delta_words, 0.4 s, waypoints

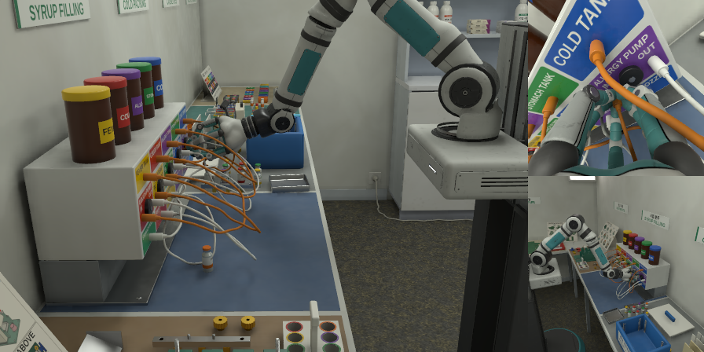R -201 394 1385, -95 31 -6, 31 94 -14, 8, tips 0 -10 145, 11 -4 146, 9 10 146, -8 11 146, -11 -3 146. Base. Camera 1375, -1 33 94, 100 2 0

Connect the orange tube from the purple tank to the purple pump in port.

R right 1 down 1 tipaway 0 open 12t500522484i468510473m479472472r521473473l532510472 B500500500
